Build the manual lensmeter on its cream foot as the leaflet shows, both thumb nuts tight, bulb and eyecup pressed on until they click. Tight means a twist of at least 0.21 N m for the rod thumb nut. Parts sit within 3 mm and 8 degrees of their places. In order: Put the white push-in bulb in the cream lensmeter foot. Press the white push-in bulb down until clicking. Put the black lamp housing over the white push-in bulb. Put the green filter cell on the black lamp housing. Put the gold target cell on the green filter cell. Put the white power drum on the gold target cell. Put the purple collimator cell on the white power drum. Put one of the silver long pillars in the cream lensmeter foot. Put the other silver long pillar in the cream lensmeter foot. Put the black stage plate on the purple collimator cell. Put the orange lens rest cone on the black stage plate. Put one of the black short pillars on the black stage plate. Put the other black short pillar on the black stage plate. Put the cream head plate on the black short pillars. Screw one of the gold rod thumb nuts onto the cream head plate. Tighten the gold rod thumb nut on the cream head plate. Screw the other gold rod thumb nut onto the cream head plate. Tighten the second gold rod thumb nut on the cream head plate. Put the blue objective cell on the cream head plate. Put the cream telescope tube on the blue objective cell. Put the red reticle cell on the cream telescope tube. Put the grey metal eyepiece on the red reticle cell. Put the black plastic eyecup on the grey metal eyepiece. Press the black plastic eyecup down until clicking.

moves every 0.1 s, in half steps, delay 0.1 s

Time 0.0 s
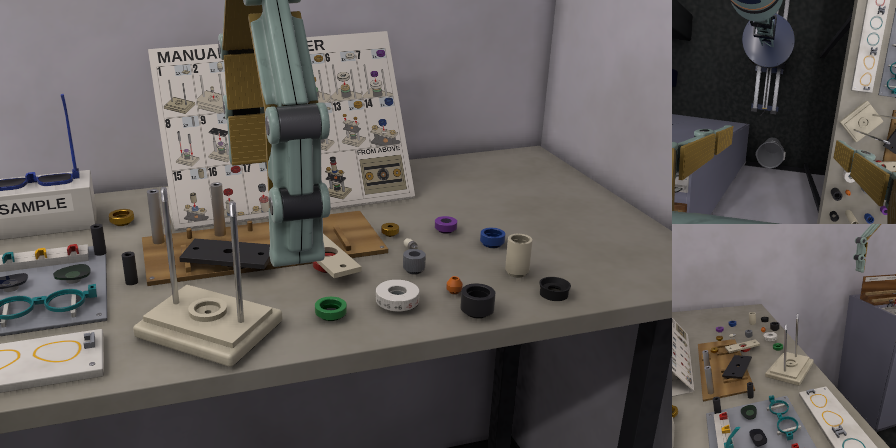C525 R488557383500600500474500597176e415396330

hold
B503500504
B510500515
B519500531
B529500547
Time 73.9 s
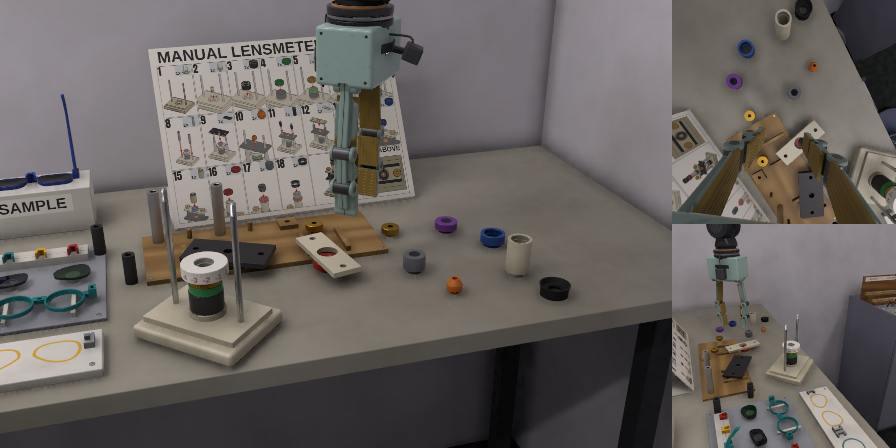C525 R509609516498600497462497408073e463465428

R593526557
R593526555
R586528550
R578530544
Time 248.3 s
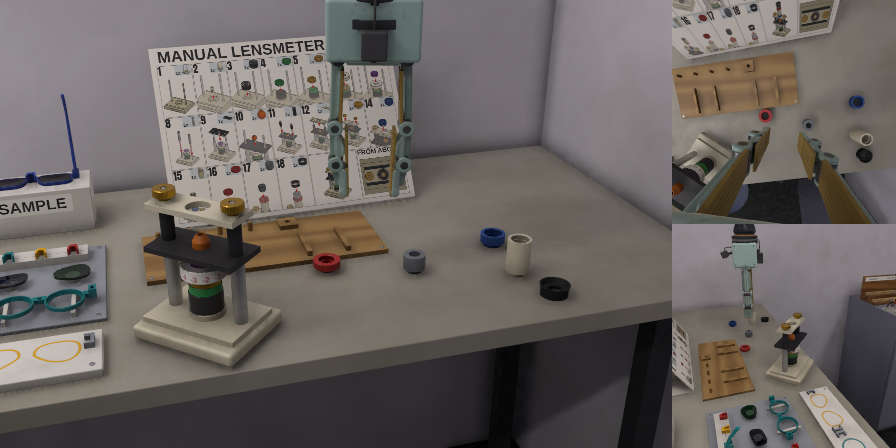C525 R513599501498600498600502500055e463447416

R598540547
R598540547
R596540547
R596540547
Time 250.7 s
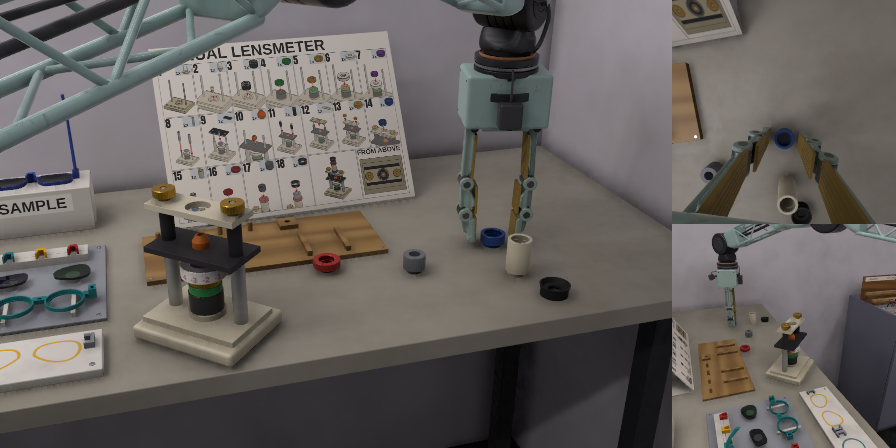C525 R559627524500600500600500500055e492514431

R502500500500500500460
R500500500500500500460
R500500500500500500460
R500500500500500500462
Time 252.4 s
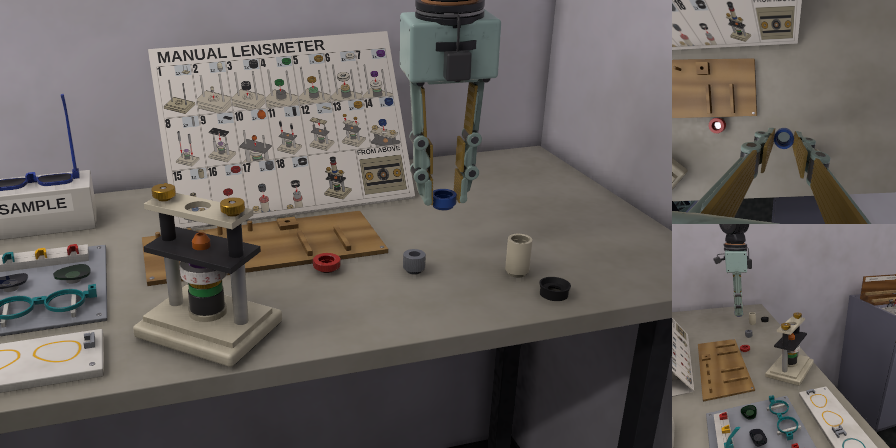C525 R536605511502600502599498512037e476466422

R406456447494488504500
R406456447496488504500
R408458447496486504500
R407458445496486504500
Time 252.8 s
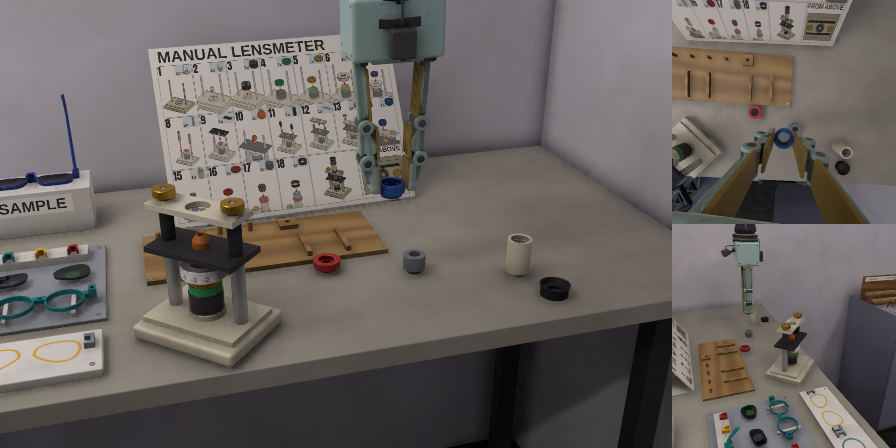C525 R516596500502600502598498520037e464446414

R407458443494484504500
R407458443494482504500
R409458443496482504500
R411460443496480504500
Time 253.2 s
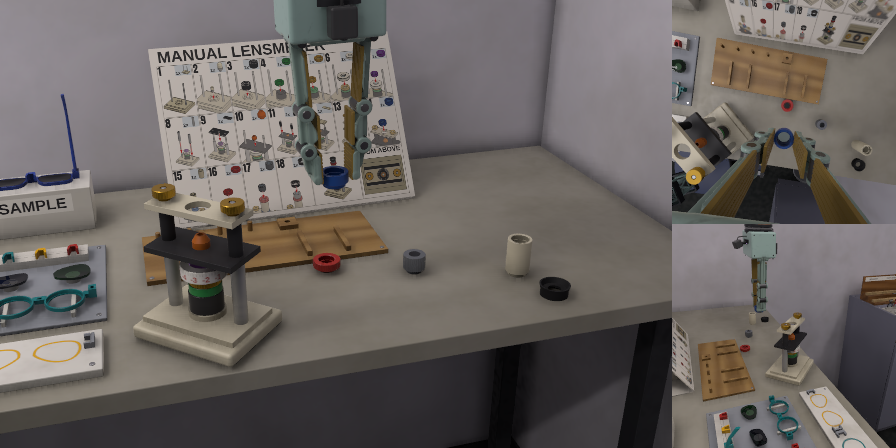C525 R496587488501600502595498532037e452429405

R409460441496478502500
R409466439494476502500
R407474439494474502500
R407488441496472504500
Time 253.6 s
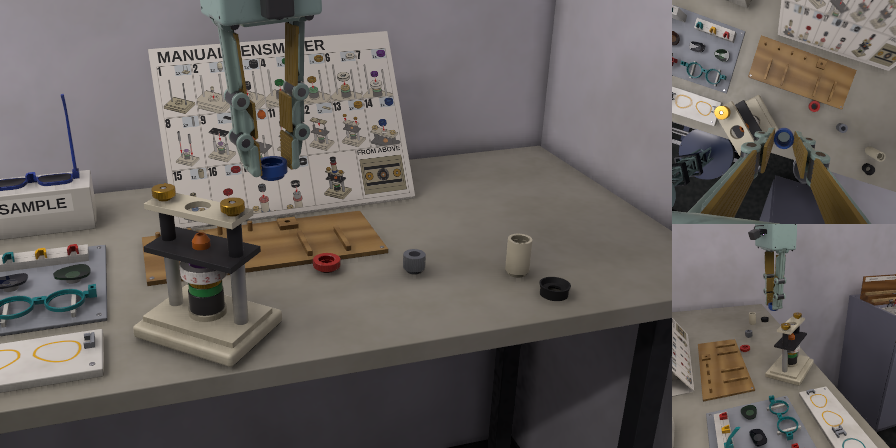C525 R477579475502600502589497546037e439415394

R416506450496472504500
R439524467496478504500
R465532483496484504500
R486522495
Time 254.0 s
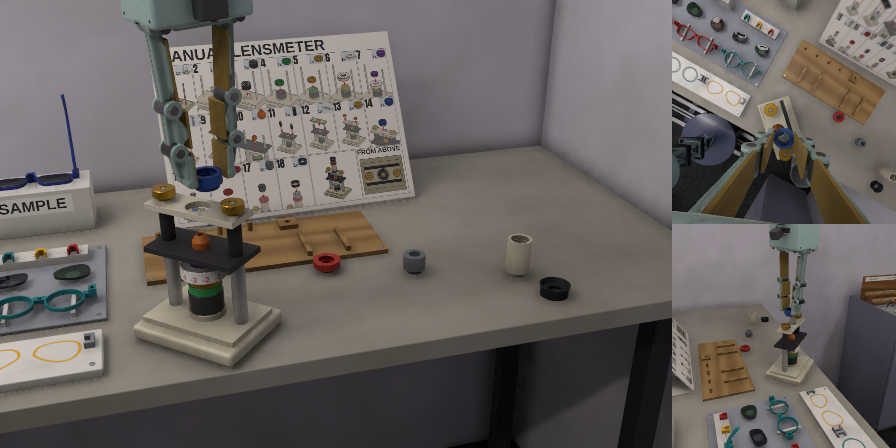C525 R460579464502600502579498562037e430409388

hold
hold
hold
hold
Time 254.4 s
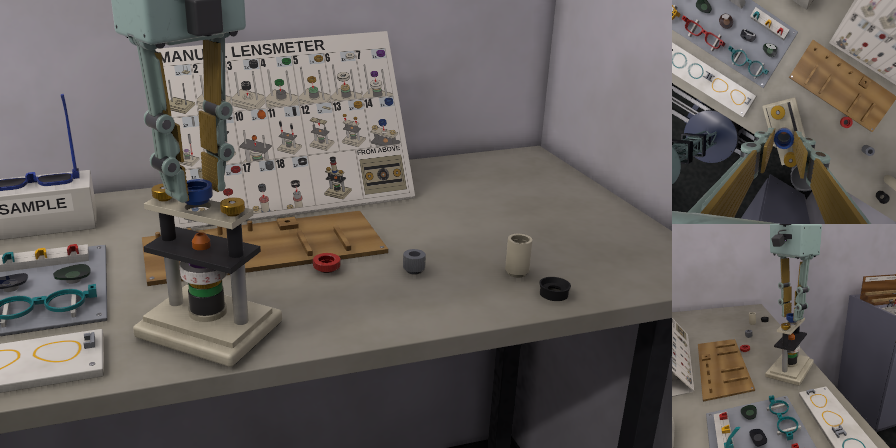C525 R458582463500600500576500564037e430410389

R500504502
R500510502
R500512502498500498500
R500512500
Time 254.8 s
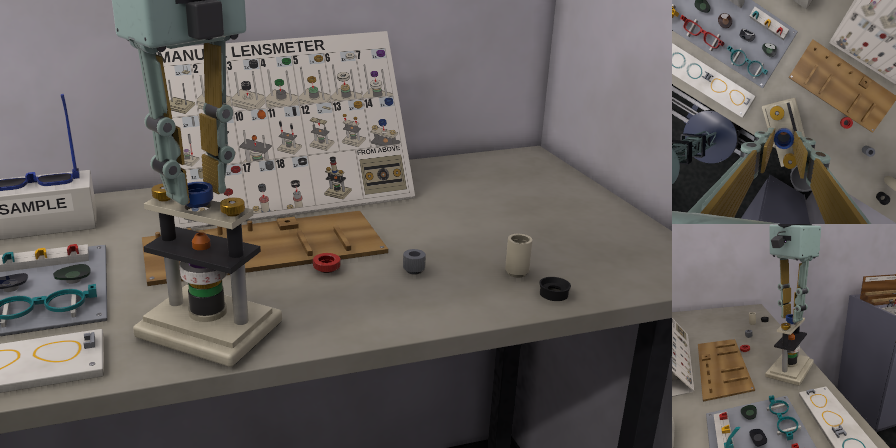C525 R458583464500600500576500564037e431410390

R498512500
R500512500
hold
hold
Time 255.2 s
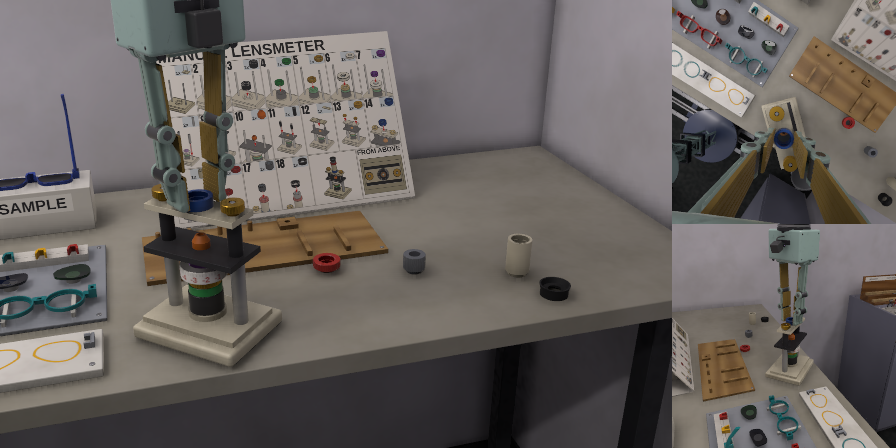C525 R458585464500600499576500564037e431412392

R500502500500500500516
hold
hold
hold
hold
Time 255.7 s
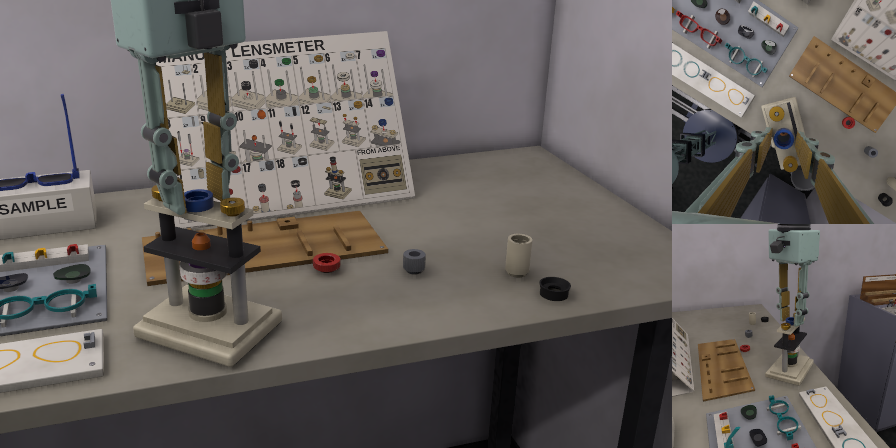C525 R458586464500600499576500564053e431412392

hold
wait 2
R506476502
R516452505
R547452514
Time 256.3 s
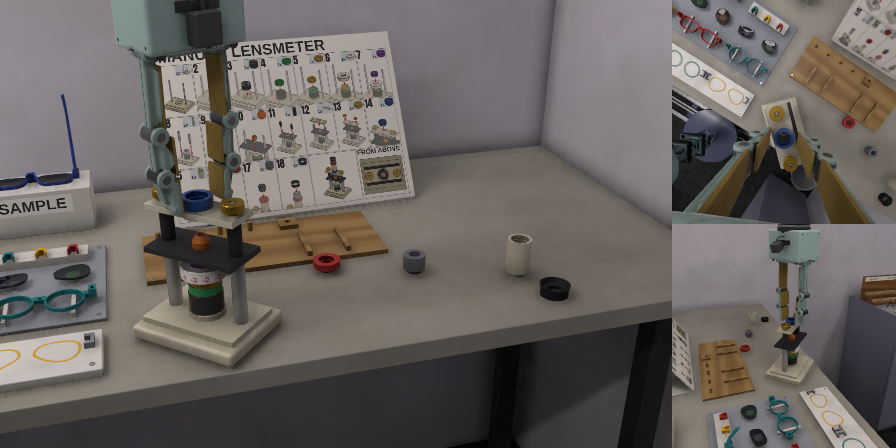C525 R459584464501600499576500564053e431411391

R578476526500502502500
R601500534
R603512534500502500500
R601524534
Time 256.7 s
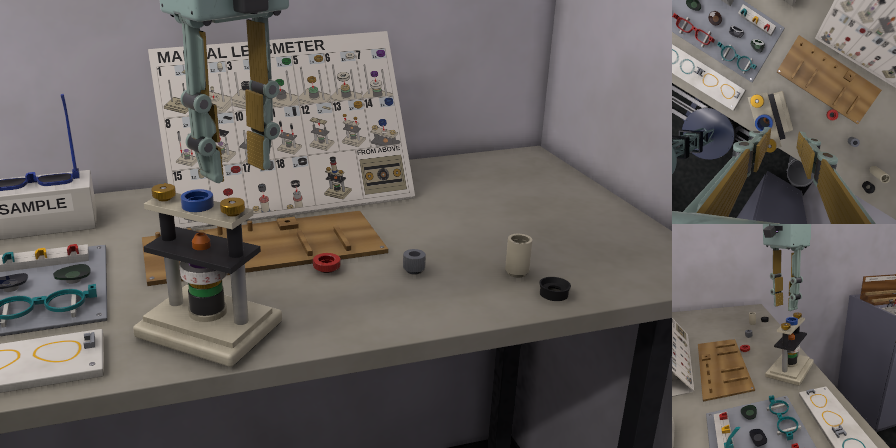C525 R473577468499600499577501564053e437413390

R601530534
R601532532502502496500
R599534534
R599538534
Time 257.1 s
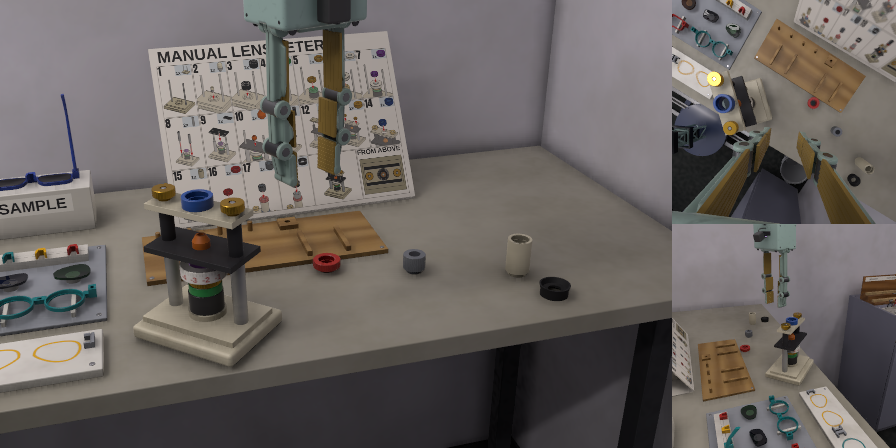C525 R493583476499600499578502563053e450422397

R599538532
R601536532504502498500
R599534532
R601536534504502496500
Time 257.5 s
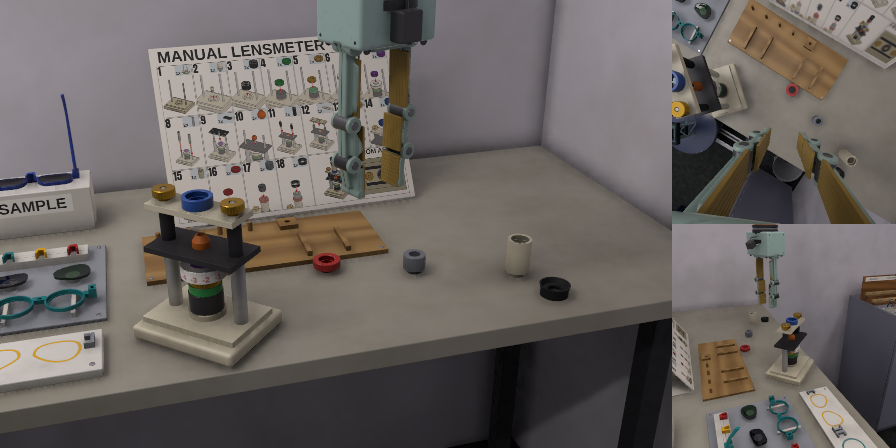C525 R514590483498600499578502562053e463435404

R599536534
R599536532
R599536532
R599536534
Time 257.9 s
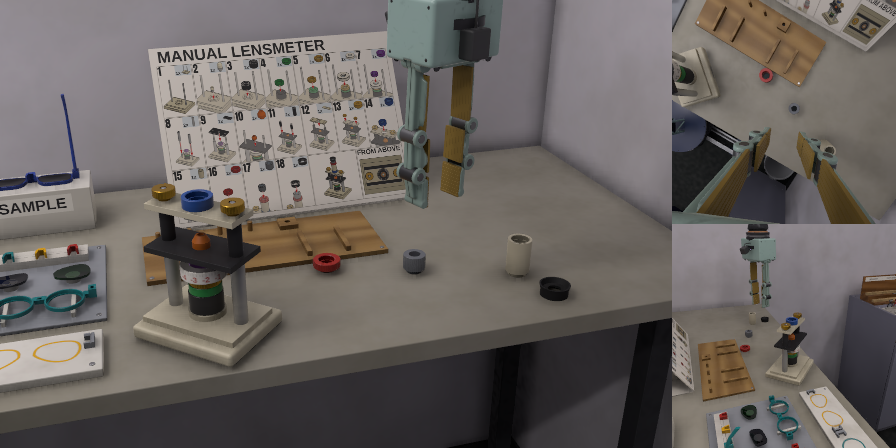C525 R534596489499600499579502562053e476450410

R599538534504502496500
R595544533
R589548529
R566548523
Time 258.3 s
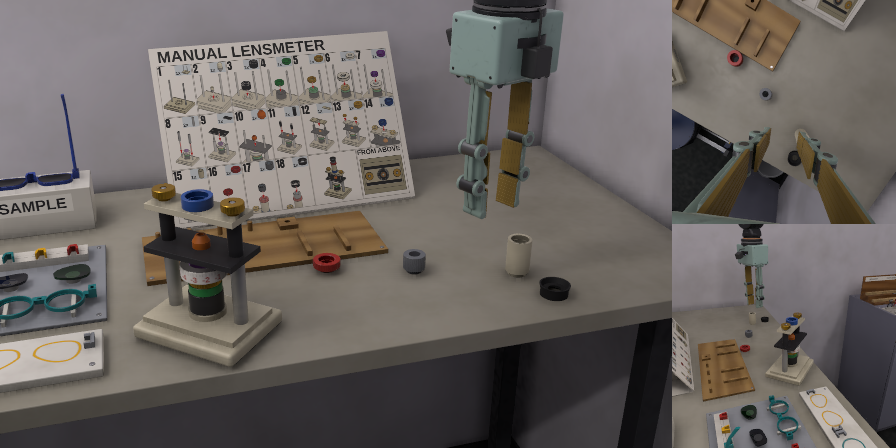C525 R555604496499600499579502561053e488469414

R541544513
R519528507
hold
hold
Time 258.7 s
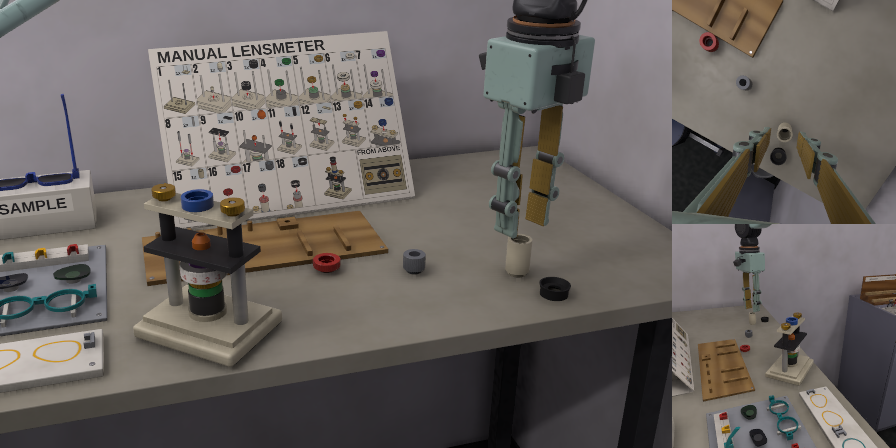C525 R564612499499600499579501561053e495481417

hold
R498522500
R498542500
R498552502
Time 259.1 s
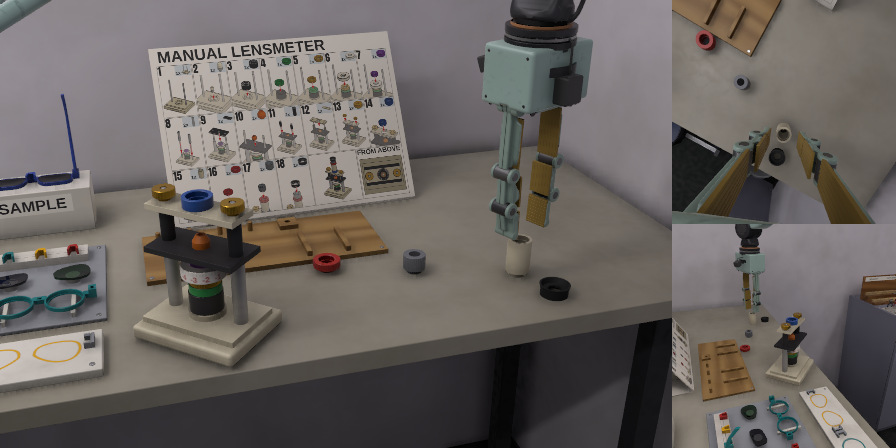C525 R564613500500600500579500561053e494481417

R500542500
R500522500
hold
hold
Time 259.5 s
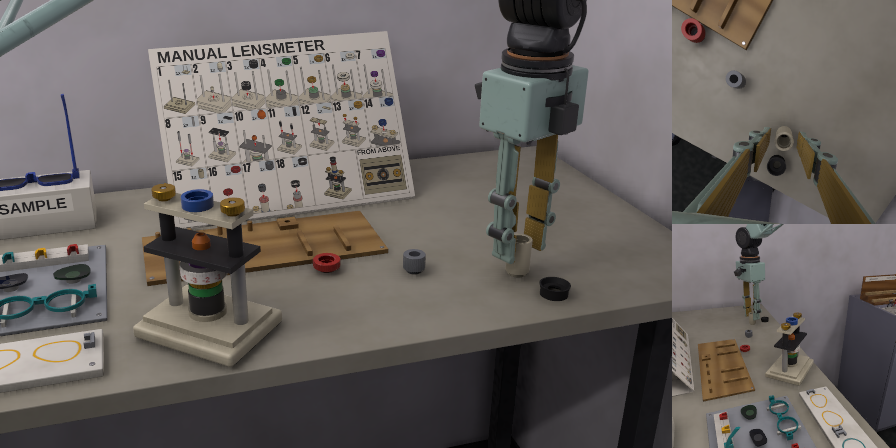C525 R564622500500600500579500561053e495485418

hold
R500500500500500500460
R500500500500500500460
R500500500500502500460
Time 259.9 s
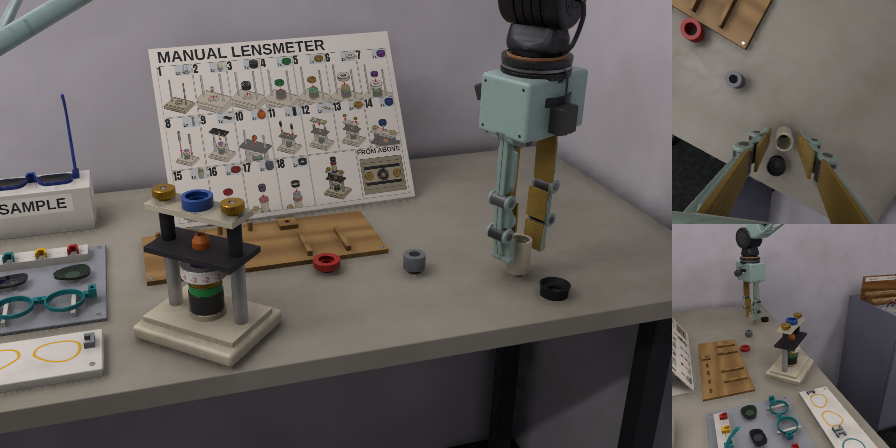C525 R564622500500600500579500561053e495485418

R500500500500502500460
R500500500500500500463
hold
hold
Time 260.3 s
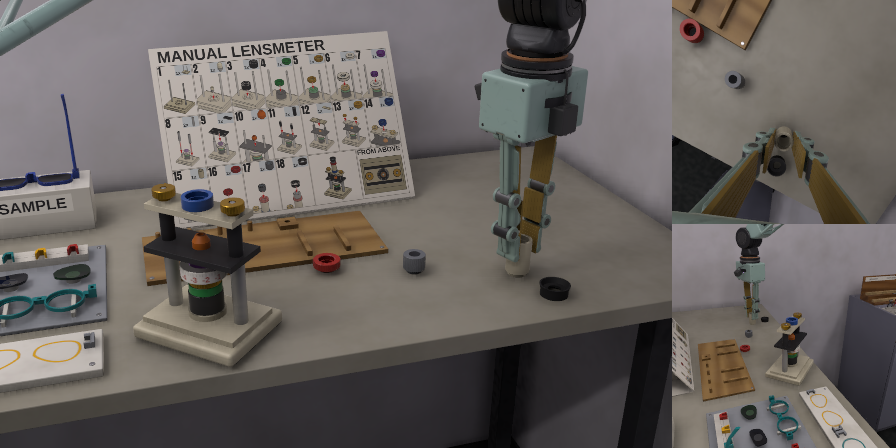C525 R564622500500600500579500561032e495485418

hold
R492476497
R477452492
R448438482
R422448474498498500500
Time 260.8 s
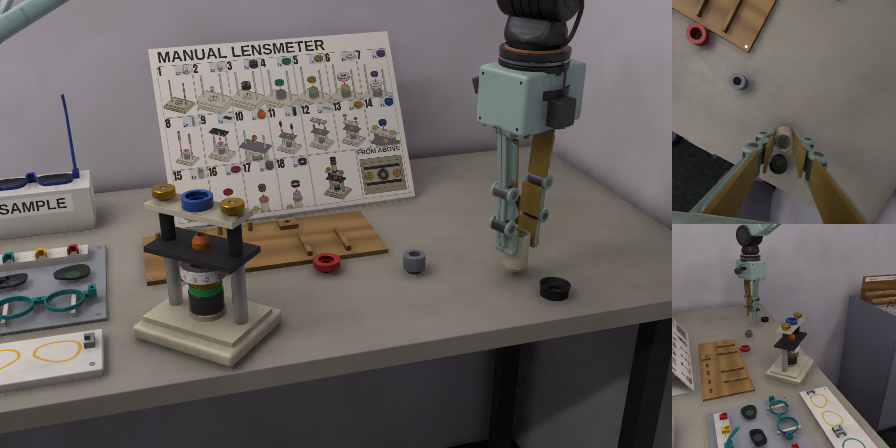C525 R562617499501600501579499561032e494480417

R405456469
R401456468
R403458465
R405458465
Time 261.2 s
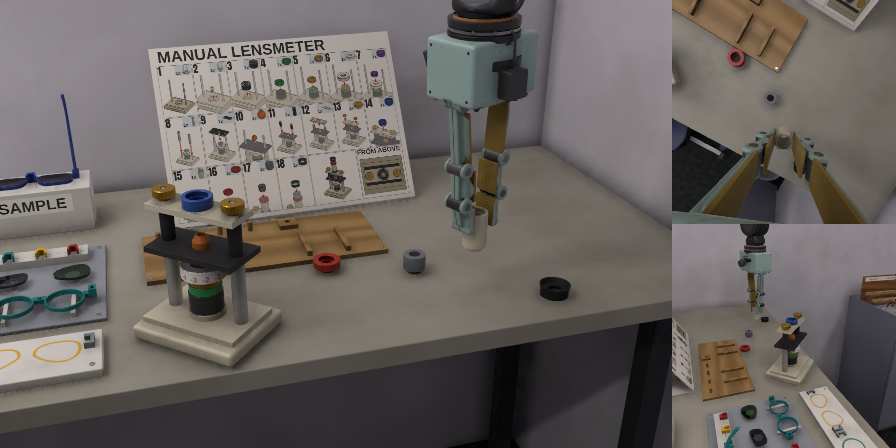C525 R544607493503600502579497561032e482459413

R403456467
R405454469496498504500
R405452469
R407448469496498504500
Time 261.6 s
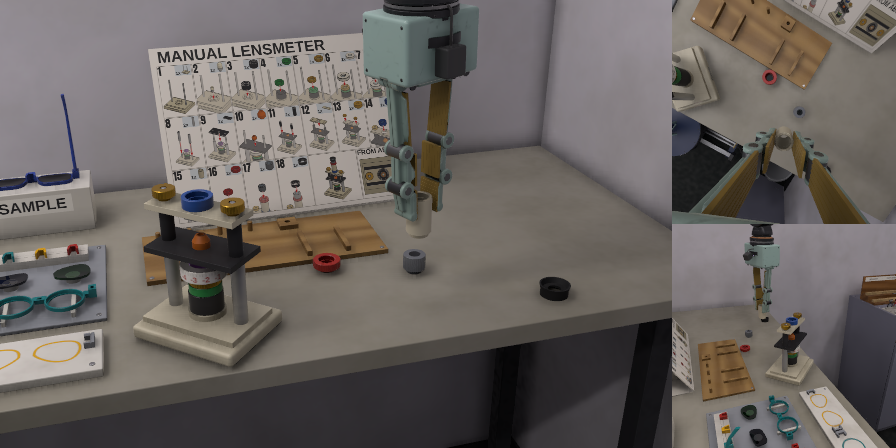C525 R524598486502600502579497562032e469442407

R409446469
R409444471
R411444471496498504500
R411444471
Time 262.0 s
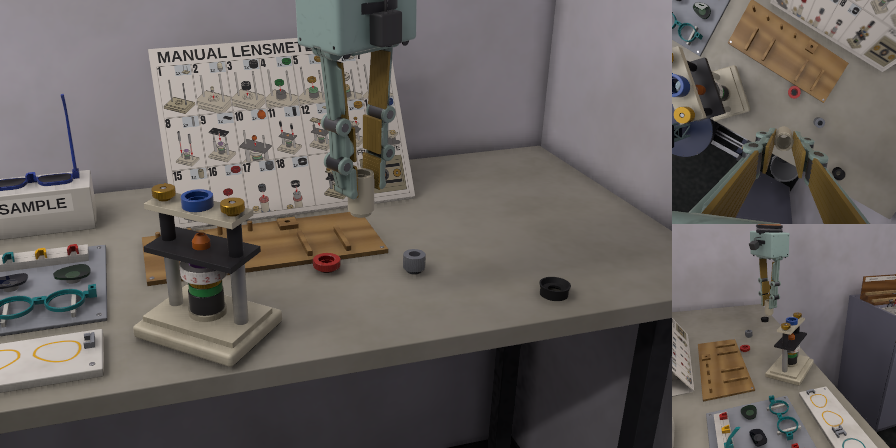C525 R505587479502600502578497562032e456427400

R409446469496498504500
R407450469
R405456467496498504500
R403464467
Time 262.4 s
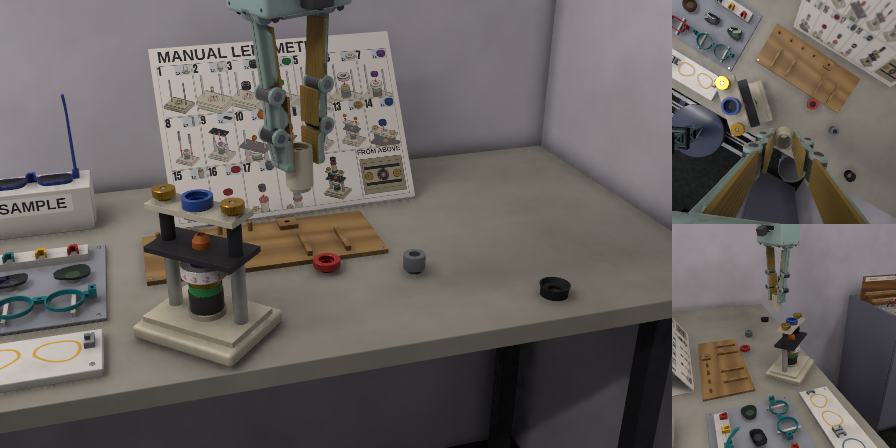C525 R486576473502600502577497563032e443415392

R401476468
R403490467
R424506474498498504500
R448516482
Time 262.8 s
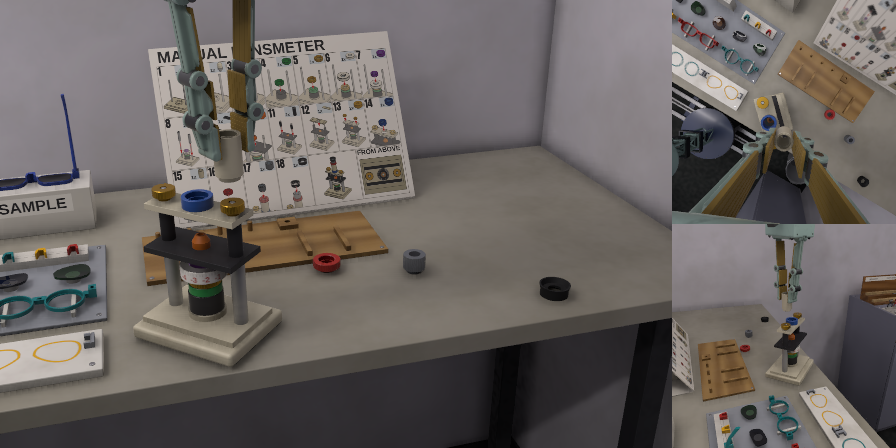C525 R465571466502600501577498564032e431407384

R475514494
hold
R500500500498500502500
hold
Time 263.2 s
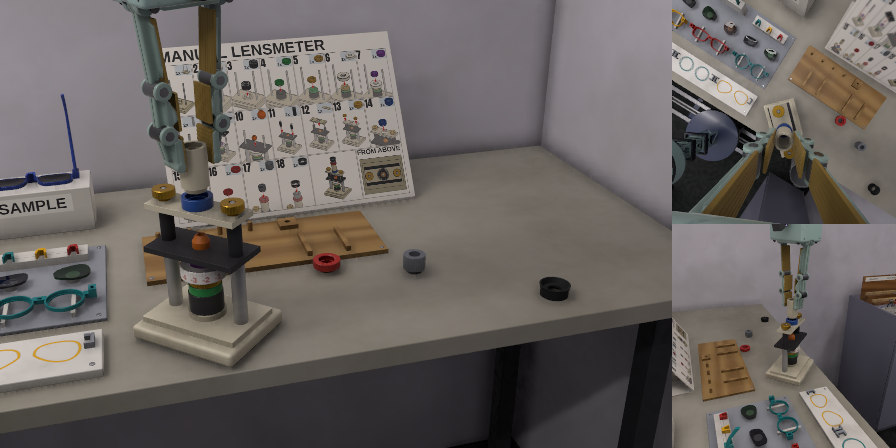C525 R458573463500600500577499564032e428406384

R500500502
R500504502500500498500
R498510502
R498512502500500498500
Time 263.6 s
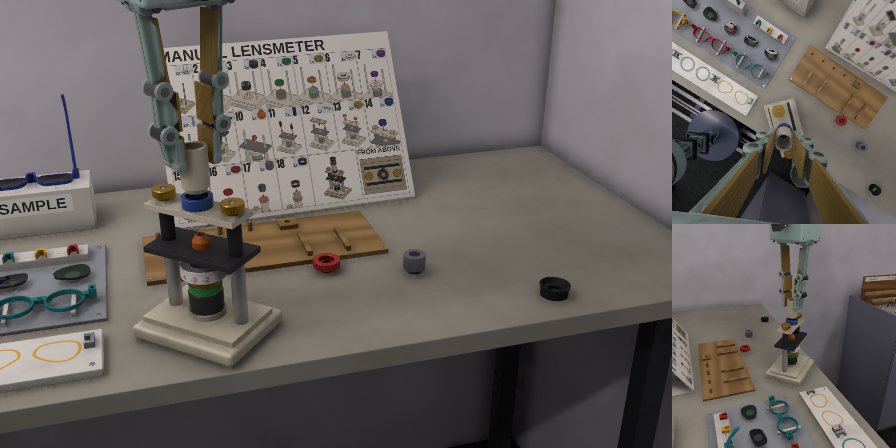C525 R458573463500600500577500564032e428406385

R500512502
R500510500
R500510498
R500506498
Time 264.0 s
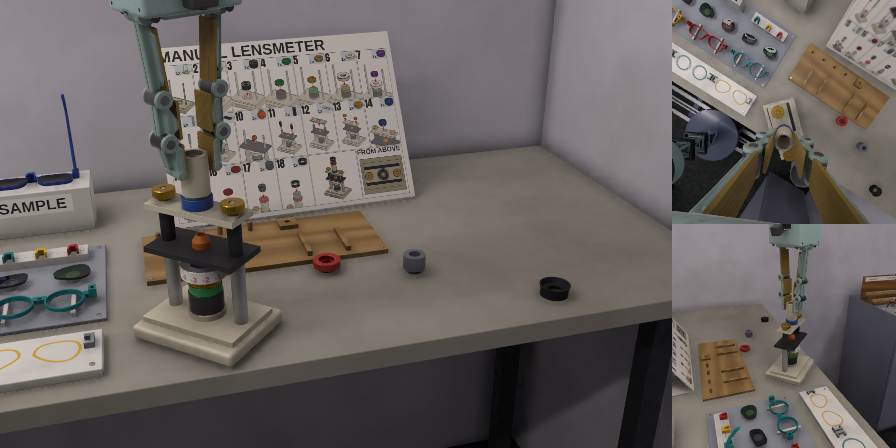C525 R458576464501600500577499564032e428407386

hold
R500504500
hold
R500504500500500500525
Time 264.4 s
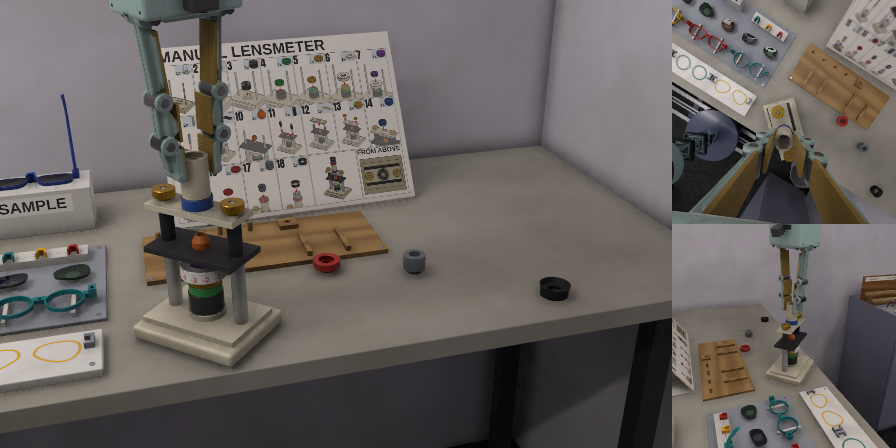C525 R458576464501600500577499564032e429407386

hold
hold
hold
hold
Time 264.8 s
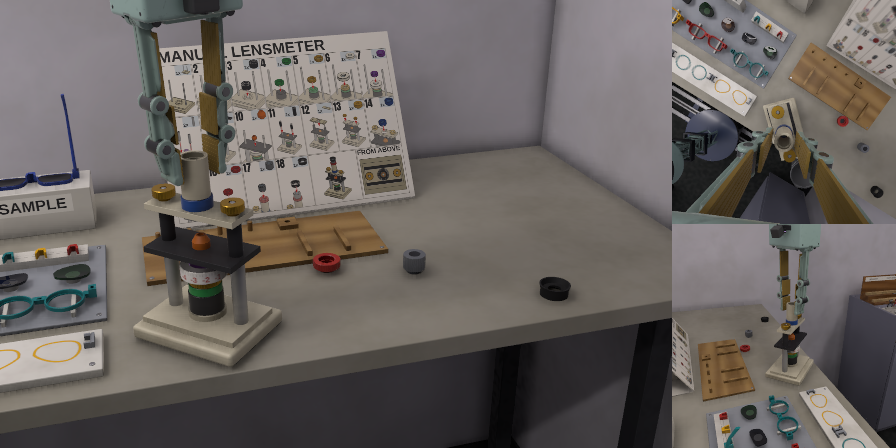C525 R458577464501600500577500564051e429408387

hold
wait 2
R500470500
R504444504
R528436524
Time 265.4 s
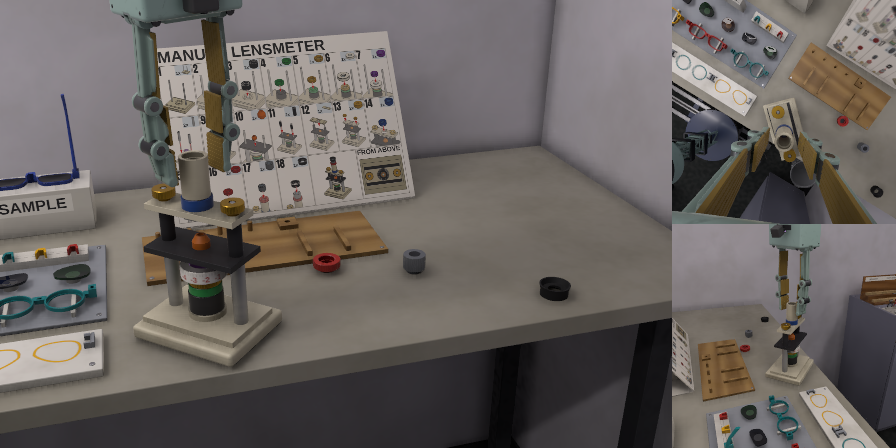C525 R458575464501600500577499564058e428407385

R554456552498504500500
R572492573498512500500
R576520578500522500500
R574544579502526500500
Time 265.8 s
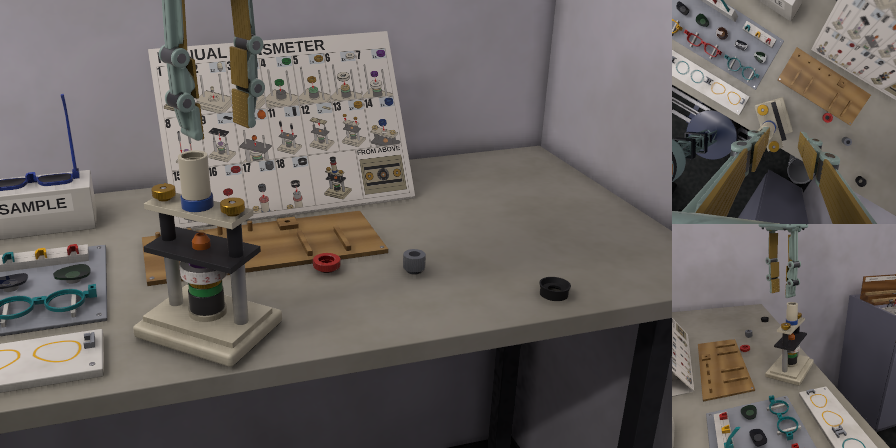C525 R467566473501600499579500562058e432409387

R570560577502526500500
R564572569502524498500
R559582564504522498500
R551590558504520498500
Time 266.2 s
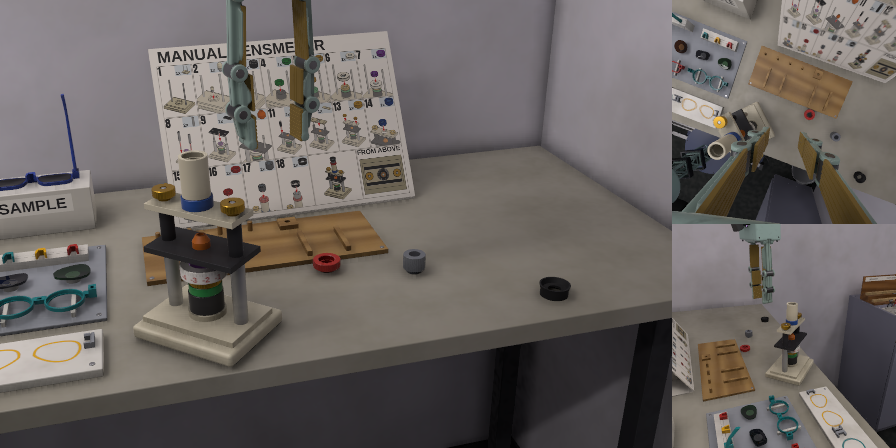C525 R482576488499600498589502546058e443423402

R546594553506518498500
R540602545506516496500
R535608537504516496500
R526610530504512498500
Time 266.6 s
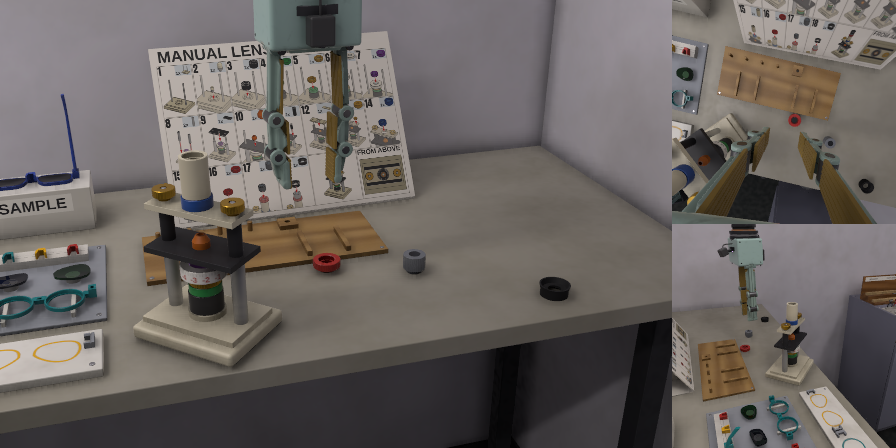C525 R491596499499600498594502534058e451440416

R518610523504510498500
R511592511506508498500
R504568506
R502536500504502498500
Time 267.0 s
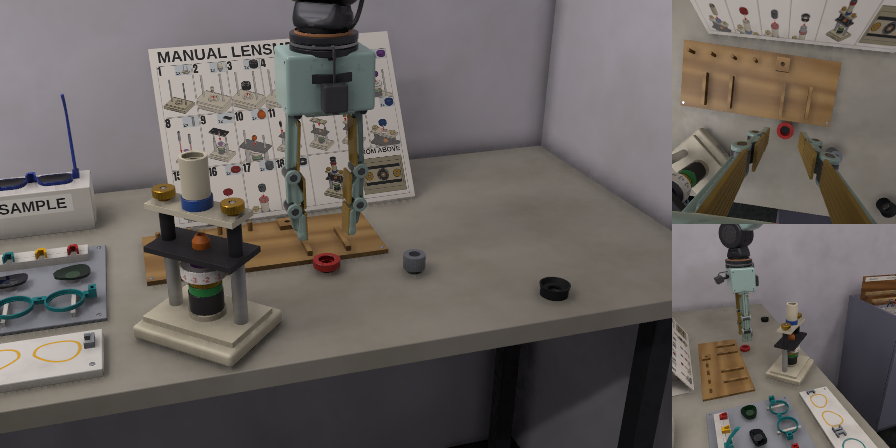C525 R495617504499600498596501527058e457455425

hold
hold
hold
R498514502
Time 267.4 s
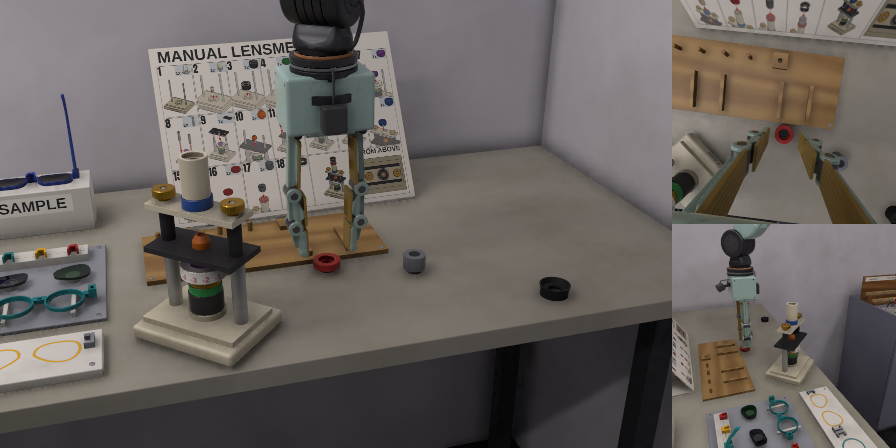C525 R496622504500600500597500526058e458457426

R498526502
R500530502
R500524500
hold
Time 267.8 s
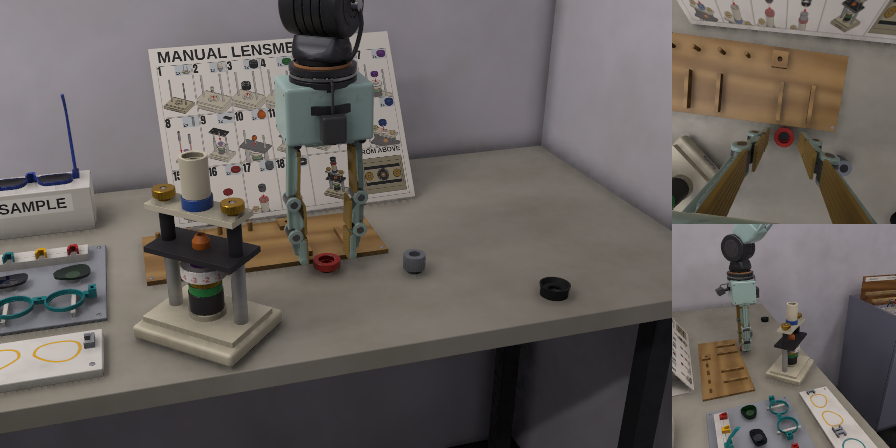C525 R495626504500600500597500526058e458460428

R500504500
hold
R500500500
R500502500500500500460
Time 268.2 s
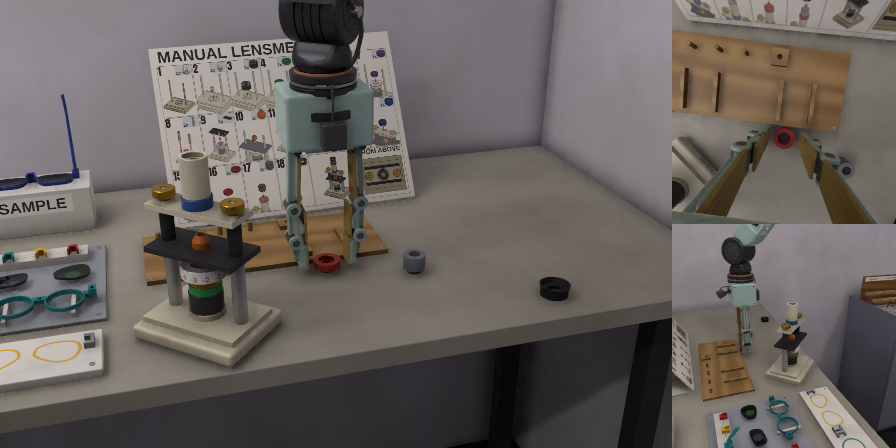C525 R495627504500600500597500526058e458460428

R500500500500500500460
R500500500500500500460
R500500500500500500460
R500500500500500500461
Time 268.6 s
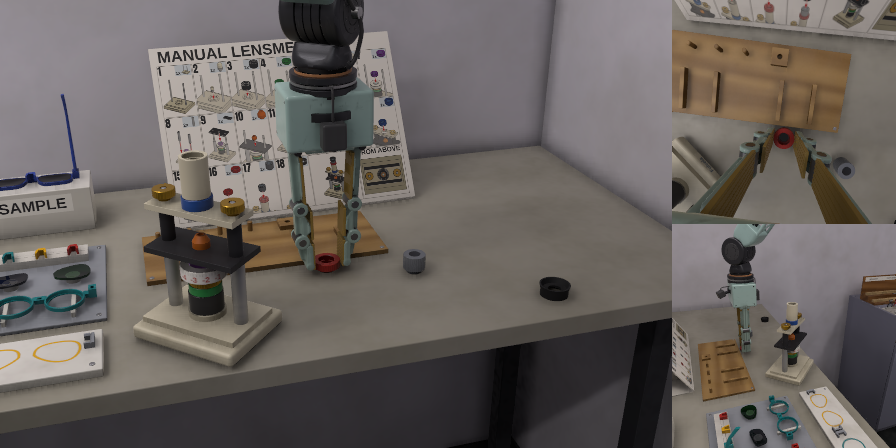C525 R495627504500600500597500526039e458460428

hold
hold
hold
R500472500
R498442496
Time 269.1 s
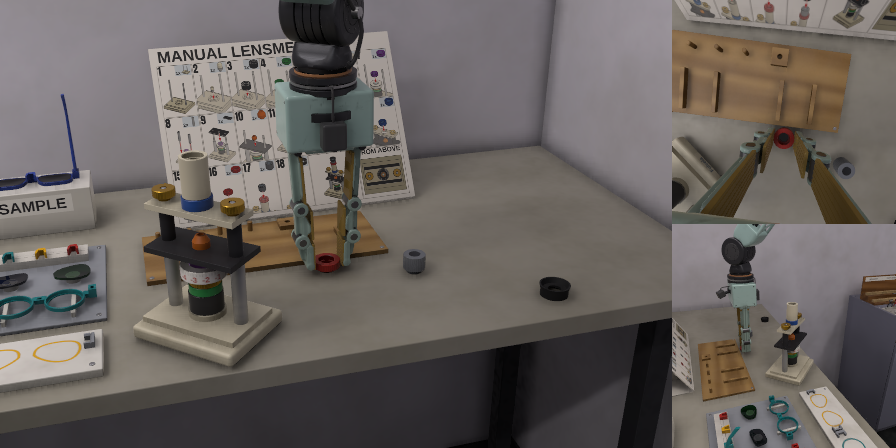C525 R495627504500600500597500526038e458460428

R489414485
R482406475
R473402464
R469402458
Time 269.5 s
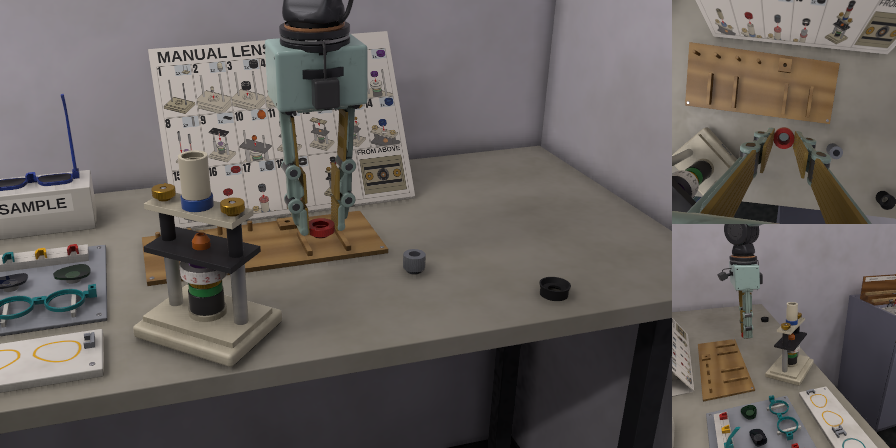C525 R493609501501600501597499526038e455449421

R462408455496498502500
R460410451
R456414449496498502500
R452414450
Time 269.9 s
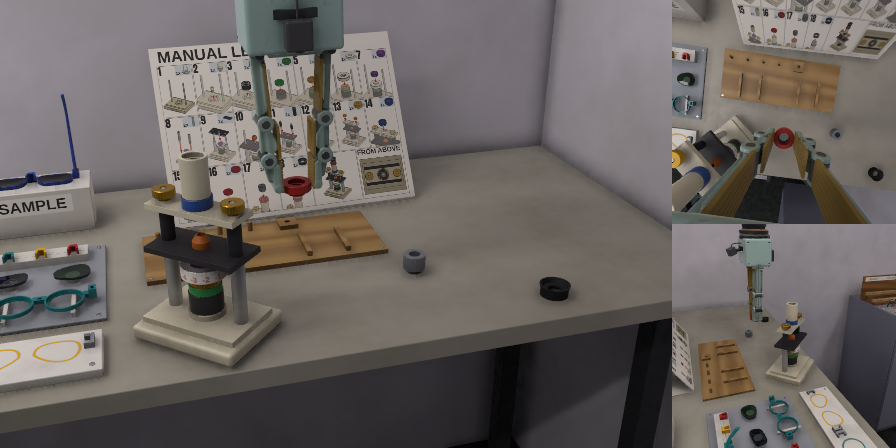C525 R485590491501600502596499527038e447431409

R448416452496498502500
R446418452
R442424448496498502500
R437432443496498502500
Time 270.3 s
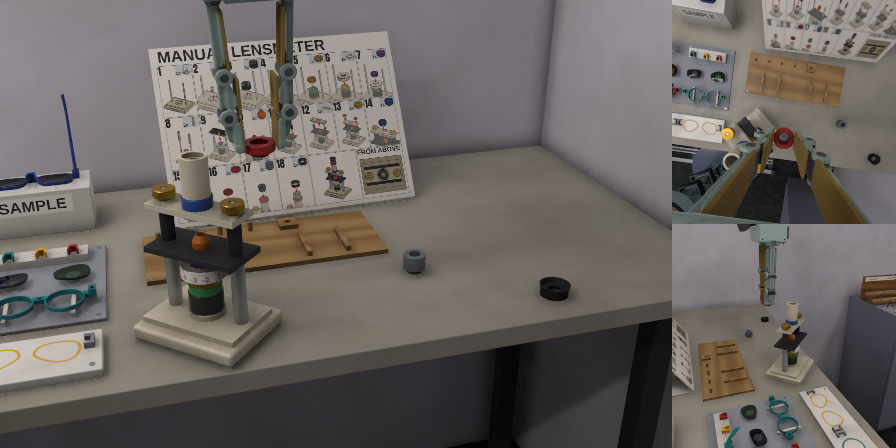C525 R474573481501600502596498528038e438417396

R435450435496498502500
R436470431496498502500
R451498442
R471516458496498504500
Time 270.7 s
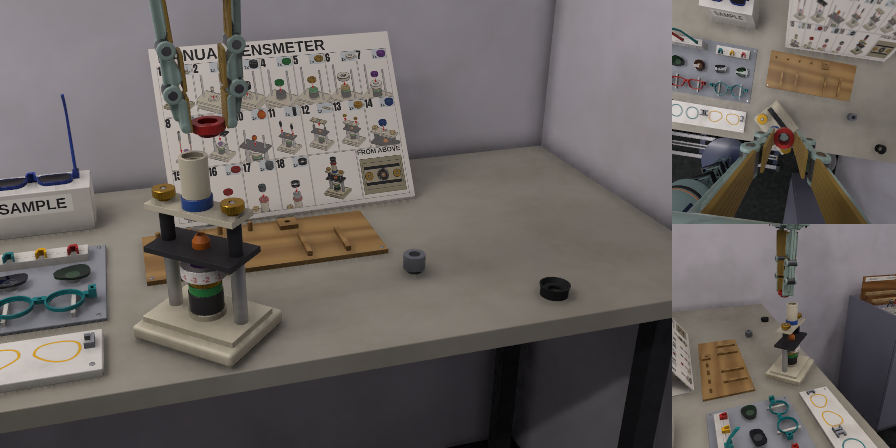C525 R461563467502600502596498529038e428405382

R486520481494498504500
hold
hold
hold
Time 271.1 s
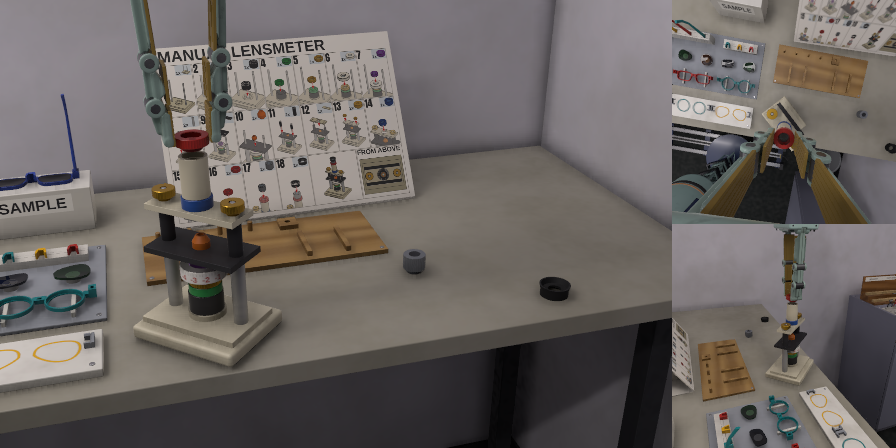C525 R458566464500600500595500530038e427404380

R500506500
R500510502
R500512502
R500512500
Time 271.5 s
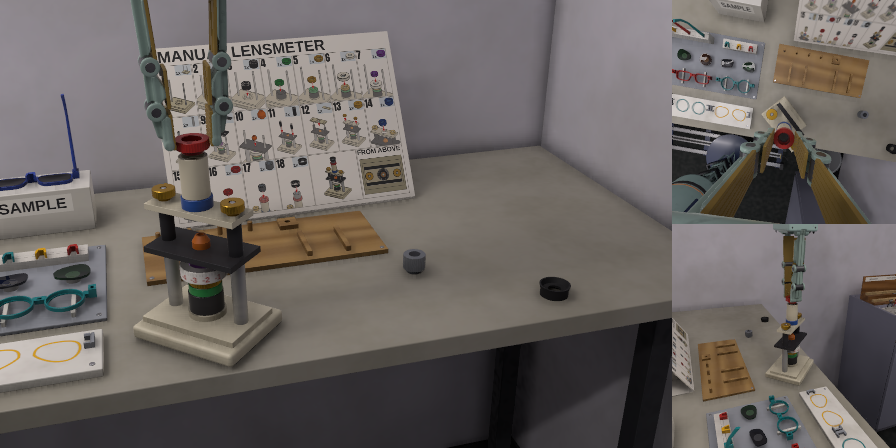C525 R458567464500600500595500530038e427404381

R500512498
R500512500
R500508500
hold
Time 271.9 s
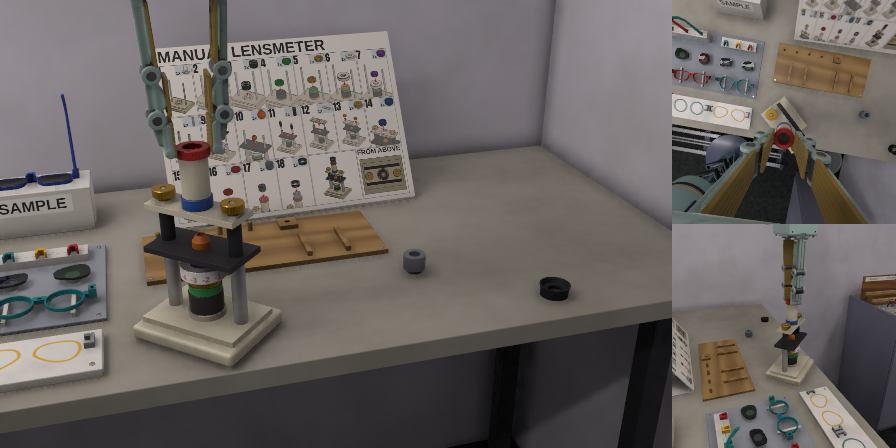C525 R458569464500600500595500530038e428405383

hold
R500504500500500500517
hold
hold
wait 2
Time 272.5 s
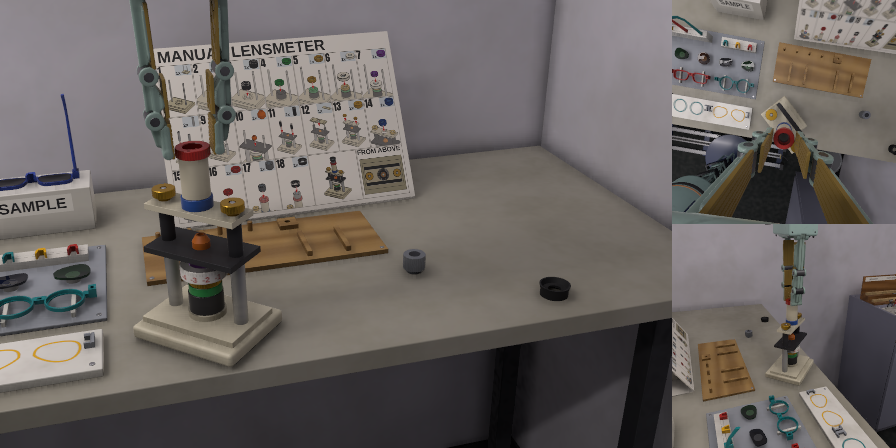C525 R458570464500600500595500530050e428405383

hold
hold
hold
R508474503
R521454510
